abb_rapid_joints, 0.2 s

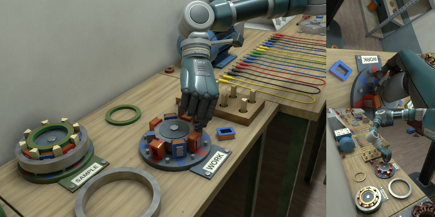R joints 81 42 -90 97 122 -72 -95, 457 -36 60, 11 18 -98, -74 67 4, 3, tips 15 33 123, 17 58 124, 6 44 68, -10 41 61, -22 40 54. Torso joints 602. Base. Camera 180 420 418, 54 -66 -51, -79 -60 -6
MoveAbsJ [81.1,42.2,-89.8,97.1,122.0,-71.9,-94.9], vmax, fine, tool0;
g_MoveTo 2.7;
Set_thumb [15.2,33.4,123.2];
Set_index [16.7,58.2,123.6];
Set_middle [6.4,44.0,68.4];
Set_ring [-10.0,41.2,60.6];
Set_little [-21.7,40.2,54.3];
Set_torso [602.0];
Set_base [0.0,0.0,0.0];

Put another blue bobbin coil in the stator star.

MoveAbsJ [82.1,43.6,-88.4,99.2,122.5,-72.2,-94.0], vmax, fine, tool0;
g_MoveTo 25.0;
Set_thumb [15.0,20.1,124.2];
Set_index [14.7,75.8,125.4];
Set_middle [5.8,43.9,71.0];
Set_ring [-10.0,40.6,64.9];
Set_little [-21.1,39.1,58.7];
Set_base [0.1,0.1,0.0];
